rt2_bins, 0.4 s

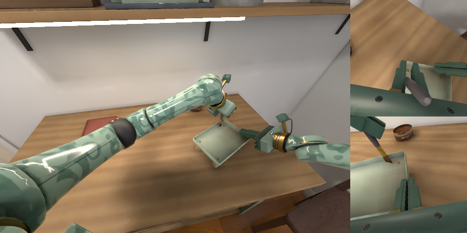R 619 -131 64, 50 73 -47, 82 -57 -1, 2. L 644 -38 132, 54 -39 -75, -58 -82 1, 10. Base. Head 19 43. Camera 178 26 497, 69 24 -68, 32 -95 0

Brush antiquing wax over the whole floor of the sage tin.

0 128 128 128 128 128 128 255 109 99 129 128 128 128 255 128 128 128 128 128
